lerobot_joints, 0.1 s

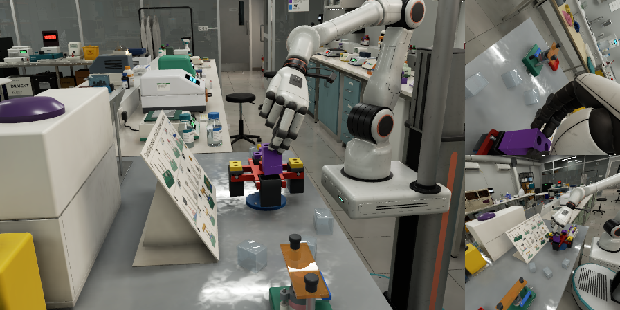R joints -24 -25 130 21 47 -98, 426 246 1057, 40 -4 -92, 11 99 0, 28, tips 21 40 176, 34 87 178, 9 90 178, -14 61 80, -31 59 72. Torso joints 449. Base. Camera 652 1279 1374, -10 -94 -31, -99 11 -2
{"j1.pos": -24.4, "j2.pos": -24.6, "j3.pos": 130.1, "j4.pos": 20.7, "j5.pos": 47.2, "j6.pos": -98.3, "grip.pos": 20, "thumb_x.pos": 21.4, "thumb_y.pos": 39.8, "thumb_z.pos": 176.3, "index_x.pos": 34.0, "index_y.pos": 87.4, "index_z.pos": 178.0, "middle_x.pos": 8.9, "middle_y.pos": 90.4, "middle_z.pos": 177.5, "ring_x.pos": -14.0, "ring_y.pos": 61.1, "ring_z.pos": 79.6, "little_x.pos": -31.0, "little_y.pos": 59.4, "little_z.pos": 72.3, "t1.pos": 449.0, "forward.pos": 0.0, "left.pos": 0.0, "turn_left.pos": 0.0}

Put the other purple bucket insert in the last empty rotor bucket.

{"j1.pos": -24.3, "j2.pos": -25.3, "j3.pos": 132.0, "j4.pos": 23.6, "j5.pos": 43.3, "j6.pos": -97.7, "grip.pos": 9, "thumb_x.pos": 22.3, "thumb_y.pos": 56.3, "thumb_z.pos": 172.4, "index_x.pos": 31.9, "index_y.pos": 77.2, "index_z.pos": 175.3, "middle_x.pos": 8.9, "middle_y.pos": 81.4, "middle_z.pos": 173.5, "ring_x.pos": -14.2, "ring_y.pos": 61.5, "ring_z.pos": 79.2, "little_x.pos": -30.4, "little_y.pos": 59.3, "little_z.pos": 72.3, "t1.pos": 449.0, "forward.pos": 0.0, "left.pos": 0.0, "turn_left.pos": 0.0}
